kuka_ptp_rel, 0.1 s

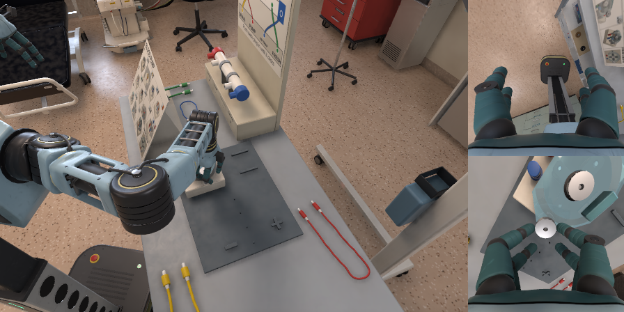R joints 59 120 -76 120 -83 71 -160, 266 -513 122, 0 1 -100, 94 -34 0, 31, tips 18 -24 131, 19 23 132, -19 23 131, -19 -23 131. L joints 105 35 -73 94 -75 114 -26, 446 138 356, 0 0 -100, 0 -100 0, 112, tips 19 66 131, 19 -66 131, -19 -66 131, -19 66 131. Torso joints 738. Base. Camera -233 -677 848, 62 10 -78, 16 -99 0

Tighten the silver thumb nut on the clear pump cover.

R: GRIP(19.9)
R: SET_thumb({thumb_x 0.0, thumb_y 5.0, thumb_z 0.5})
R: SET_index({index_x 0.0, index_y -2.9, index_z 0.0})
R: SET_middle({middle_x 0.0, middle_y -2.7, middle_z 0.0})
R: SET_ring({ring_x 0.0, ring_y 2.6, ring_z 0.0})
